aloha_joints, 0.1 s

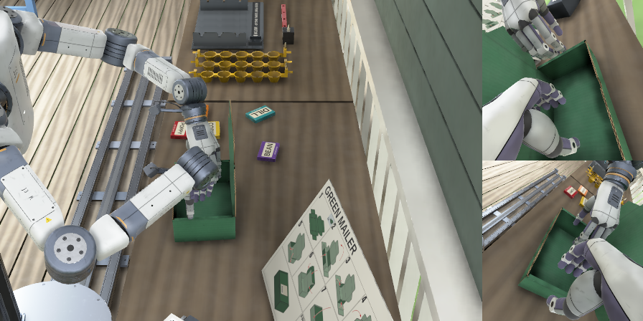R joints 40 47 -42 99 88 -77 -45, 494 -193 117, -7 1 -100, 17 99 -1, 46, tips 15 16 124, 21 77 125, 4 77 125, -12 77 121, -28 80 109. L joints 63 24 -78 86 81 -55 -27, 534 -28 88, 0 0 -100, -15 99 0, 60, tips 15 -13 125, 21 -86 126, 4 -89 126, -13 -92 122, -27 -90 109. Torso joints 688. Base. Camera 408 -1395 1135, 14 79 -59, 98 -18 -1
[1.105, 0.413, -1.363, 1.496, 1.420, -0.958, -0.463, 0.62, 0.015, -0.013, 0.125, 0.021, -0.086, 0.126, 0.004, -0.089, 0.126, -0.013, -0.092, 0.122, -0.027, -0.090, 0.109, 0.699, 0.828, -0.736, 1.725, 1.542, -1.341, -0.782, 0.48, 0.015, 0.016, 0.124, 0.021, 0.077, 0.125, 0.004, 0.077, 0.125, -0.012, 0.077, 0.121, -0.028, 0.080, 0.109, 0.688, 0.000, 0.000, 0.000]

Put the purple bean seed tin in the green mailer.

[1.128, 0.497, -1.341, 1.586, 1.405, -0.983, -0.366, 0.77, 0.015, -0.002, 0.125, 0.021, -0.091, 0.126, 0.004, -0.091, 0.126, -0.013, -0.092, 0.122, -0.028, -0.093, 0.108, 0.678, 0.854, -0.715, 1.736, 1.552, -1.321, -0.732, 0.48, 0.015, 0.016, 0.124, 0.021, 0.077, 0.125, 0.004, 0.077, 0.125, -0.012, 0.077, 0.121, -0.027, 0.079, 0.109, 0.689, 0.000, 0.000, 0.000]
